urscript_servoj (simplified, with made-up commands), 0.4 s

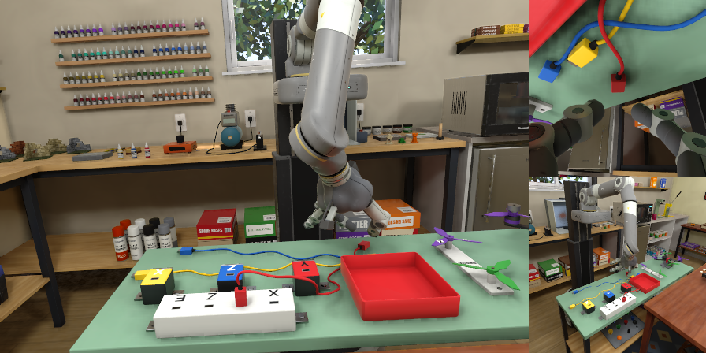R joints -1 70 -16 88 -117 -74 -65, 508 9 60, -39 44 -81, -73 -68 -2, 29, tips 0 -27 176, 30 125 157, 0 25 178, -30 124 157. Torso joints 916. Base. Camera 1178 -261 354, -97 8 -23, 10 99 -6
servoj([-0.0101, 1.2224, -0.2803, 1.5354, -2.0356, -1.2934, -1.1416])
rq_move(207)
set_thumb([0.000, -0.027, 0.176])
set_index([0.030, 0.125, 0.157])
set_middle([0.000, 0.025, 0.178])
set_ring([-0.030, 0.124, 0.157])
set_torso([0.916])
set_base([0.000, 0.000, 0.0000])

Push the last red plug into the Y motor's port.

servoj([0.0135, 1.2734, -0.2659, 1.4876, -2.0250, -1.3104, -1.1402])
set_base([0.000, 0.000, -0.0001])
